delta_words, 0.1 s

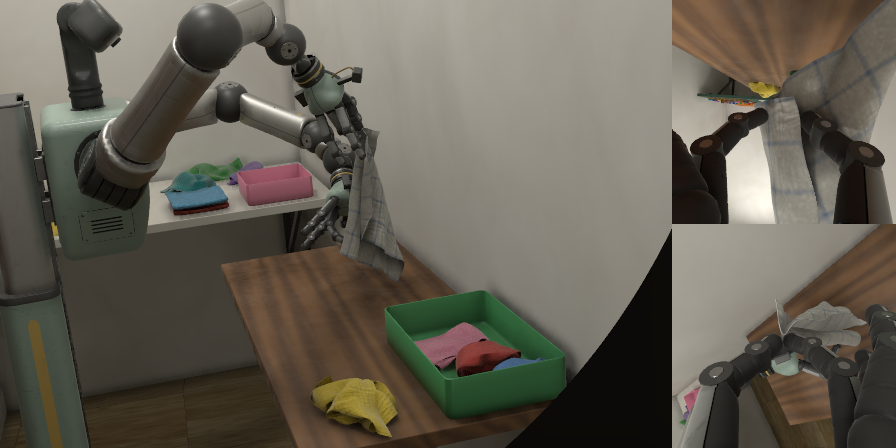R 11 326 1802, 50 79 34, -22 50 -84, 0, tips 0 -11 144, 23 78 145, 0 7 146, -23 77 145. L -14 553 1827, 8 53 -85, 100 0 9, 29, tips 0 24 145, 23 -102 129, 0 -22 147, -23 -101 131. Base. Camera 686, -3 27 96, 100 9 0

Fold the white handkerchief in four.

R right 0t500506497i500500500m500488495r500500500 L right 1 up 1 near 3 cw 1 close 9t500495498i500502501m500507498r500500499 B500500500
